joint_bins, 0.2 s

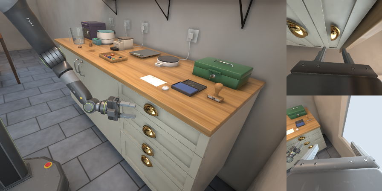R joints 51 -20 90 20 -92 151, 621 127 449, 43 69 -58, 86 -50 5, 110. L joints -13 23 58 -120 -46 70, 366 583 40, 77 64 0, 0 1 100, 53. Torso joints 828. Camera 825 226 465, -64 58 -50, 65 75 4

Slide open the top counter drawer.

128 128 128 128 128 128 255 131 130 124 127 128 131 123 128
